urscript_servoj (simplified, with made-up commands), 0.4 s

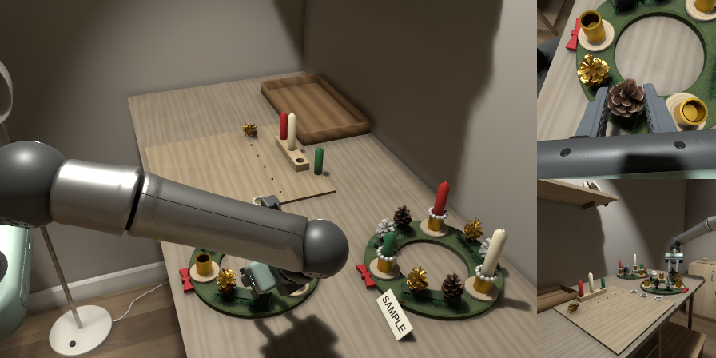R joints 52 59 40 67 -3 90 -128, 550 -215 969, -20 62 -76, 95 30 0, 34. Torso joints 539. Camera 387 -768 1572, 26 78 -57, 94 -33 -1
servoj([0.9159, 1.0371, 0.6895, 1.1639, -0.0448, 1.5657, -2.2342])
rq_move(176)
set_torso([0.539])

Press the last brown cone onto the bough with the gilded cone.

servoj([0.9185, 1.0567, 0.6859, 1.1614, -0.0462, 1.5564, -2.2445])
rq_move(199)
